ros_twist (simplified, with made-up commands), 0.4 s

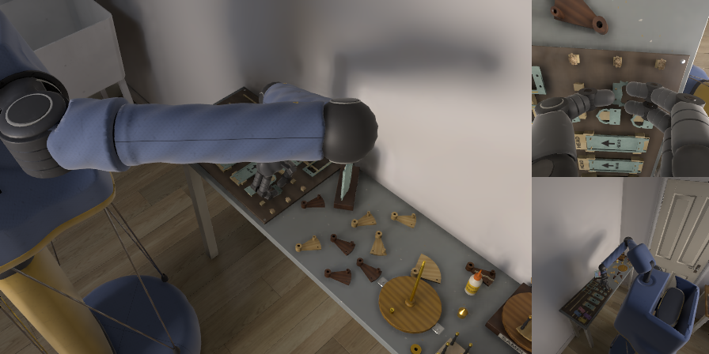R 603 -218 829, 1 -1 -100, -99 -10 -1, 15, tips 0 -20 159, 15 17 160, -15 18 160. Base. Camera 58 -1063 2033, 34 56 -75, 82 -57 -5

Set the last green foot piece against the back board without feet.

twist: {linear: {x: -0.053, y: 0.170, z: 0.042}, angular: {x: 0.00, y: 0.00, z: 0.00}}
gripper: {position: 0.000}
thumb: {thumb_x: 0.000, thumb_y: 0.000, thumb_z: 0.000}
index: {index_x: 0.000, index_y: 0.000, index_z: 0.000}
middle: {middle_x: 0.000, middle_y: 0.000, middle_z: 0.000}
cmd_vel: {linear: {x: 0.000, y: 0.000}, angular: {z: 0.000}}
